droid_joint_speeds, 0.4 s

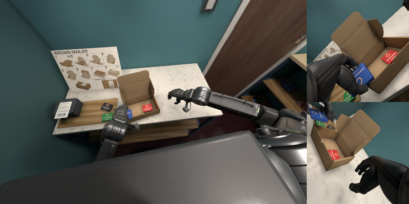R joints 15 66 -45 127 34 -41 28, 417 -195 125, 11 8 -99, 83 54 14, 33, tips 13 17 104, 18 62 105, 4 62 105, -10 62 102, -24 64 92. L joints -14 14 -32 136 -22 -74 32, 375 91 128, 21 -1 -98, -98 3 -21, 49, tips 13 -8 104, 17 -70 105, 3 -70 105, -11 -70 103, -23 -67 92. Torso joints 815. Base. Camera 117 -14 669, 50 -10 -86, -19 -98 0

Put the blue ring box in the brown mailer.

[0.00, 0.00, 0.00, 0.01, -0.01, -0.01, 0.01, 0.60, 0.000, 0.000, 0.000, 0.000, 0.000, 0.000, 0.000, 0.000, 0.000, 0.000, 0.000, 0.000, 0.000, 0.000, 0.000, 0.42, -0.46, 0.10, -0.73, 0.00, -0.13, 0.03, 0.57, 0.000, 0.000, 0.000, 0.000, 0.000, 0.000, 0.000, 0.000, 0.000, 0.000, 0.000, 0.000, 0.000, 0.000, 0.000, 0.000, 0.000, 0.000, 0.000]
